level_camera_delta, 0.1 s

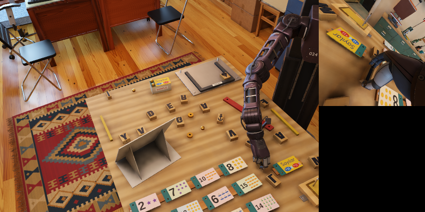R 350 981 654, 0 100 0, 27 0 -96, 46, tips 13 9 104, 20 67 105, 5 67 105, -8 34 54, -18 32 49. Base. Camera 1005, -5 70 72, 100 7 0

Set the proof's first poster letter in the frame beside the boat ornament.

R500498500500500500485t501515499i500493499m500492499r500500498l501500499 B500500500
